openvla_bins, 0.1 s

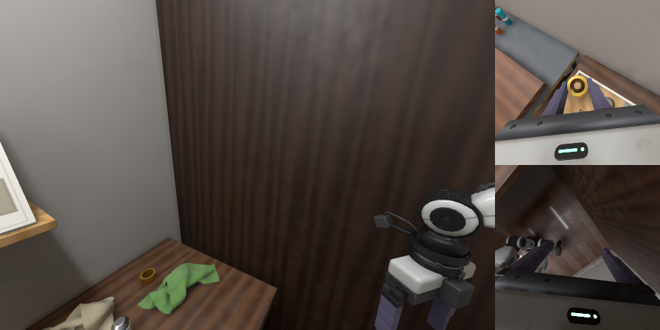R 313 323 343, 0 97 25, 97 -7 24, 128. L -843 508 -247, -56 82 8, -21 -24 95, 48. Base. Head -14 14. Camera 1356, 0 -97 -25

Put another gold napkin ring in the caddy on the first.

128 128 128 128 128 128 255 127 130 129 128 128 128 59 128 128 128 128 128
